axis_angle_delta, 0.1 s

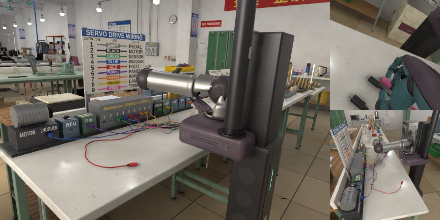R 289 -296 22, -4 -17 -99, -97 23 0, 17, tips 17 25 106, 17 69 108, 6 44 74, -10 40 66, -22 39 60. Base. Camera -340 811 403, 63 -74 -25, -75 -66 4

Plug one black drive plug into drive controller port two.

position: -0.5 -1.2 -1.2; rotation: 0.00 0.01 1.00 10.0; gripper: 1.7; thumb: 0.0 0.1 0.0; index: 0.0 0.0 0.0; middle: 0.0 0.0 -0.1; ring: 0.0 0.0 0.0; little: 0.0 0.0 0.0
base: 0.0 0.0 0.0
